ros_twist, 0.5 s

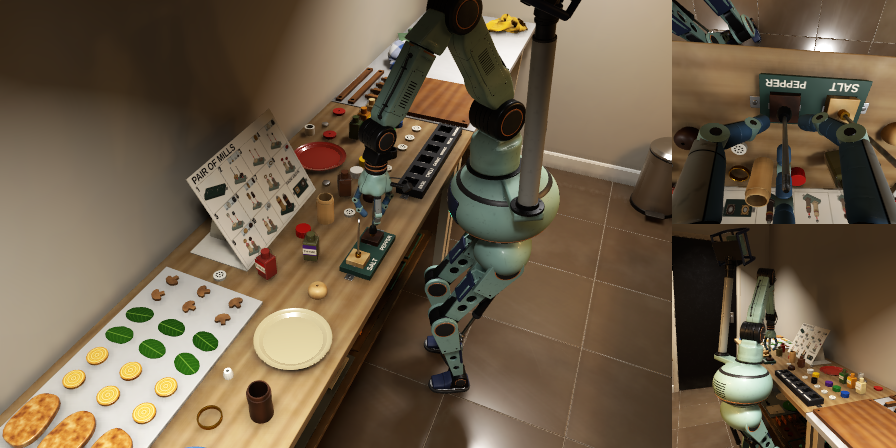R 330 215 105, 0 0 -100, 77 64 0, 37, tips 0 -27 146, 23 13 146, -23 13 146. Base. Camera 390 1480 1088, 3 -78 -63, -100 -3 -1

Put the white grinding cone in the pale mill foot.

twist: {linear: {x: 0.103, y: 0.031, z: 0.130}, angular: {x: 0.01, y: 0.00, z: 0.68}}
gripper: {position: 0.045}
thumb: {thumb_x: 0.000, thumb_y: 0.000, thumb_z: 0.000}
index: {index_x: 0.000, index_y: 0.000, index_z: 0.000}
middle: {middle_x: 0.000, middle_y: 0.000, middle_z: 0.000}
cmd_vel: {linear: {x: 0.000, y: 0.000}, angular: {z: 0.000}}
